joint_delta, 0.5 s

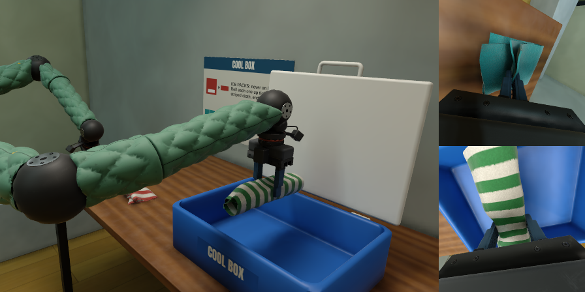R joints 126 87 -113 76 -91 102 -3, 614 -916 195, 0 0 -100, -14 -99 0, 54. L joints 109 14 -116 115 94 -100 85, 612 11 47, 12 59 -80, 15 78 60, 4. Torso joints 531. Camera -76 -1317 525, 74 61 -27, 64 -77 3

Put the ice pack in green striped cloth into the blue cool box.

R500500500500500501500490 L496491497495500496504496
